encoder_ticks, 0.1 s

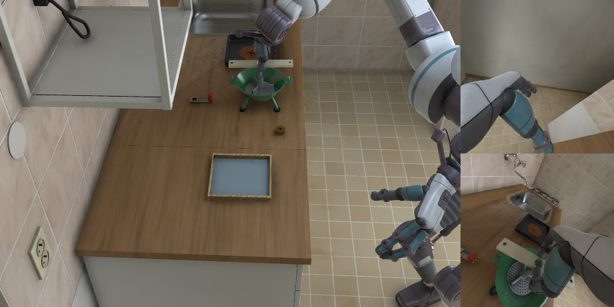R joints 34 129 0 115 -81 99 -40, 536 -577 142, 4 -2 -100, -45 -89 0, 14, tips 25 33 134, 26 80 135, 9 55 79. L joints 15 123 47 144 -112 75 -10, 622 199 218, 67 -46 -59, -45 -88 17, 119, tips 21 14 152, 30 -130 154, 6 -130 154. Torso joints 275. Base. Camera 1248 831 1216, -28 -67 -68, -91 41 -3
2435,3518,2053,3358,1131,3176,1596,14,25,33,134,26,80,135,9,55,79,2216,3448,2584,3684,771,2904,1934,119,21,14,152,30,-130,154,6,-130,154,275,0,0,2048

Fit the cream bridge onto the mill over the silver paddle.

2435,3516,2052,3365,1123,3170,1600,0,25,44,129,28,66,129,9,55,79,2216,3448,2584,3683,771,2904,1934,119,21,13,152,30,-130,154,6,-130,154,275,0,0,2048
